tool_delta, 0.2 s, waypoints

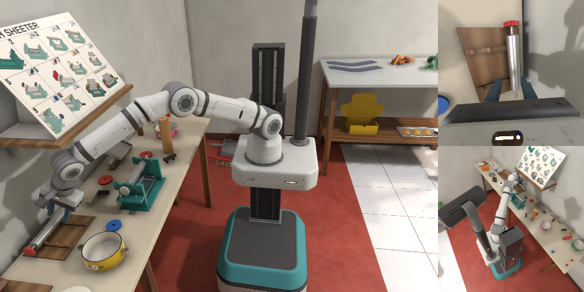R -549 644 712, -45 89 8, -88 -46 15, 41. Base. Camera 713, -3 51 86, 100 6 0

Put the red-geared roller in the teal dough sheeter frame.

R511507505505501500500 B500500500
